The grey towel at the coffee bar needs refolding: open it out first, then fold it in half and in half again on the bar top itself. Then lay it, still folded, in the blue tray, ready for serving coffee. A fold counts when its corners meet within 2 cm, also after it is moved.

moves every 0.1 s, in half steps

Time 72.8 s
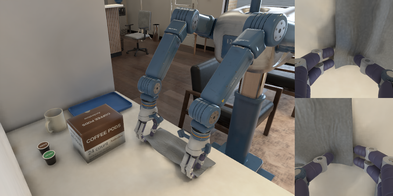C529 R497642422493600494426491434034t500474645i512526646m488525647e554528487 L538642376495600497575506566034t500526646i512475647m488475647e606527427

hold
hold
R574510630517502491500t500499500m500501500 L630514579t500501500i500499500m500499500
R574494628517500491500 L628498577509498483500
R581478635517494487500m500501500 L632482581509494483500
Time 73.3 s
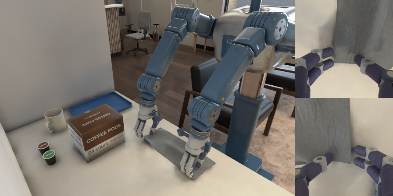C529 R496639421493600493426490433035t500473645i512526646m488525647e555526488 L538639375495600497574506566035t500527646i512474647m488475647e606525427

R595474642517484483500 L637476587510492481500
R604478649518476479500 L643482596510488479500
R612490654520472478500 L646494600512488479500
R616500654520472476500 L646504600512486479500
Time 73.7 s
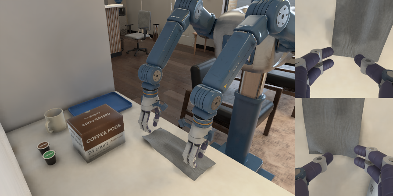C529 R502630425501600493438495421036t500473645i512526646m488526647e558517490 L540630379496600497570505571036t500527646i512474647m488474647e608517431

R616502652520472476500 L647508596514486477500
R618502650520472474500 L645506596514486477500
R616502650520472474500 L645504594512486479500
R612502648520476476500 L643506594512488479500
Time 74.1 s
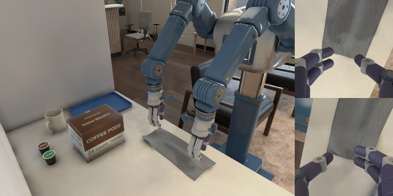C529 R511627431511599495459500409036t500473645i512526646m488526647e561512492 L544627383499600499564502577036t500527646i512474647m488474647e609512435

R605502641520482478500 L637508589512490479500
R596506632522492482500 L632514581
R582512623521500486500
R577514619
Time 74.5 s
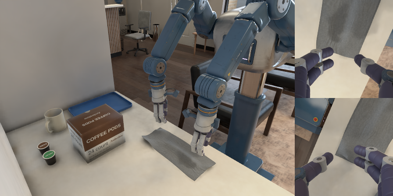C529 R515625434515599498469503405036t500473645i512526646m488526647e562510492 L546625386500600499562500579036t500527646i512474647m488474647e609510437

hold
hold
hold
R575522612519502487500 L623528572510486481500
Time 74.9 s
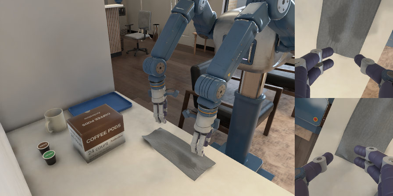C529 R515625434515599498469503405036t500473645i512526646m488526647e562510492 L546625386500600499562500578036t500527646i512474647m488474647e609510437

R574532604519496489500 L621538570510472481500
R572542598517492489500 L619548568508460481500
R569548592517488491500 L619554566505452482500
R567552592517486493500 L619560568505448482500
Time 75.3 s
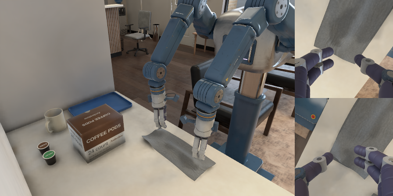C529 R514630429514599497477501403036t500473645i512526646m488526647e561515489 L546630385501600499542501591036t500527646i512474647m488474647e608513436

R565554594516486495500 L619560570505446482500
R564552598516486497500 L623560570506448480500
R562550601518488497500 L623556568506454480500
R563550609518492497500 L625556570508464481500
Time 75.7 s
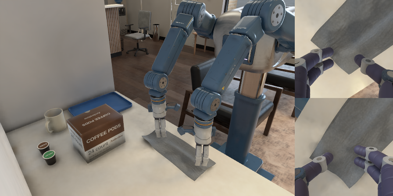C529 R513637422510599497490498401036t500473645i512526646m488526647e560523486 L544637385501600497509502600036t500527646i512474647m488474647e605519434

R563550619518496497500 L625556570507474483500
R565546634518502495500 L622552574509488483500
R568542646521510494500 L620546578509502483500
R573536664521524492500 L608538583510518481500
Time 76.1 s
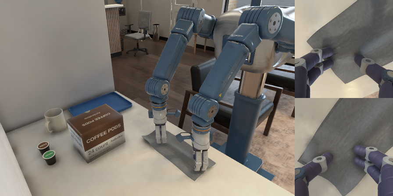C529 R513643421508600496492497400036t500473645i512526646m488526647e559527484 L543643385501600497499503600036t500527646i512474647m488474647e604523433

R576528679519534489500 L597530588510530481500
R579526685519540489500 L593526592509534483500
R580526681521542490500 L591526590509534487500
R584526675521542490500t500499501 L589526587509534491500t500502501m500499500
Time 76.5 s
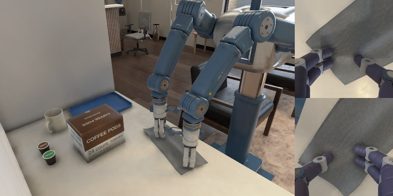C529 R514643432506600494468496405035t500474645i512526646m488526646e560520487 L535643390499600497522503597035t500526645i512474647m488474647e601527437

R589528668521542488500 L591526588510534495500
R593528660521540488500 L595528590514532503500
R594530654521540488500 L594530598521524512500t500503501
R594530650521540488500 L590530606527520516500
